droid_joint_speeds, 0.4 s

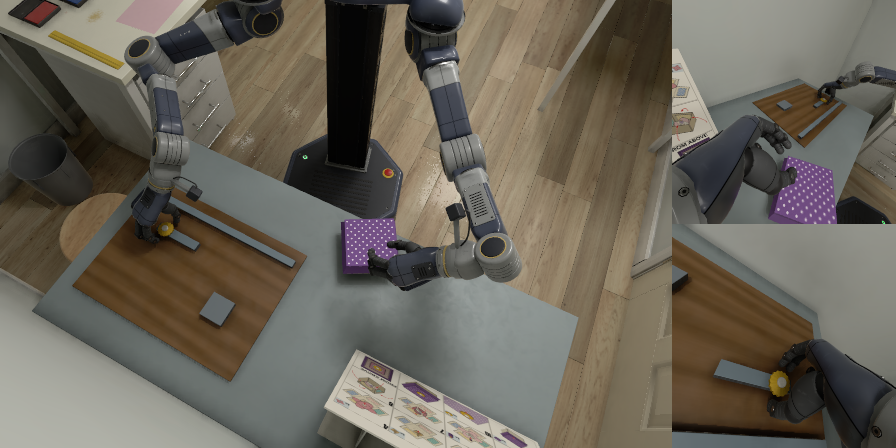R joints 55 75 -85 86 41 -75 64, 589 -342 30, 0 0 -100, 86 -51 0, 53, tips 15 13 125, 24 81 125, 6 81 125, -10 40 66, -22 39 60. L joints 24 78 -19 31 78 -108 -22, 593 198 186, -49 -51 -71, -72 69 0, 28, tips 15 -26 124, 24 -69 125, 6 -68 125, -10 -40 66, -21 -39 60. Torso joints 475. Base. Camera 951 170 1020, -43 -9 -90, -22 98 1

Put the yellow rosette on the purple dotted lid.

[0.00, 0.00, 0.00, 0.00, 0.00, 0.00, 0.00, 0.82, 0.000, 0.044, 0.000, -0.001, -0.038, 0.000, 0.000, -0.045, 0.000, 0.000, 0.000, 0.000, 0.000, 0.000, 0.000, 0.00, 0.00, 0.00, 0.00, 0.00, 0.00, 0.00, 0.71, 0.000, 0.000, 0.000, 0.000, 0.000, 0.000, 0.000, 0.000, 0.000, 0.000, 0.000, 0.000, 0.000, 0.000, 0.000, 0.000, 0.000, 0.000, 0.000]
